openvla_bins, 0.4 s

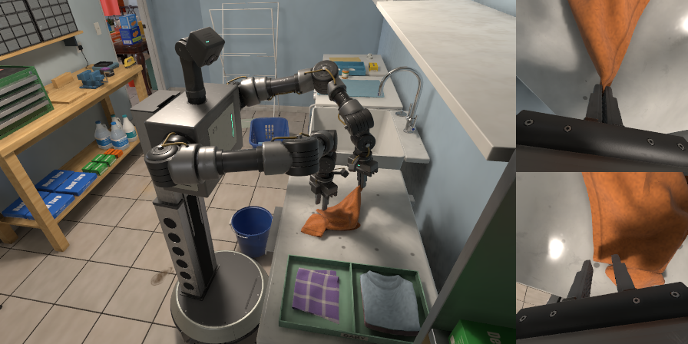R 249 127 1200, 4 81 58, 48 49 -73, 31. L 425 49 1243, 18 81 56, -58 -37 73, 4. Base. Camera 1713, -4 -81 -58

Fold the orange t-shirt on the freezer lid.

131 134 136 128 133 130 73 128 128 128 128 128 128 0 128 128 128
